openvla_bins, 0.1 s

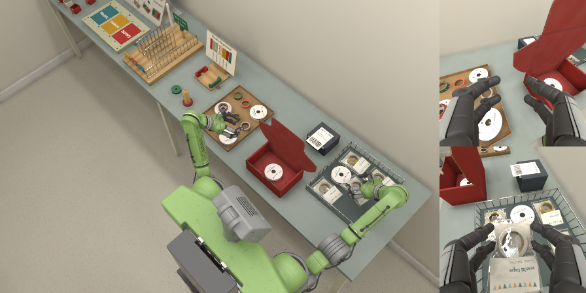R 593 165 1769, -28 -9 95, 85 -48 21, 61, tips 18 -39 147, 18 38 146, -18 39 147, -18 -38 146. L 82 -97 1909, 83 6 55, 29 80 -52, 42, tips 18 29 147, 18 -29 146, -18 -29 146, -18 29 146. Base. Camera 1789, -9 -52 -85

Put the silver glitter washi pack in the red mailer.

109 128 124 128 134 139 124 128 128 128 128 128 128 128 128 128 128 128 128 128 128 128 128 128 128 84 128 128 128 128 128 128 128 128 128 128 128 128 128 128 128
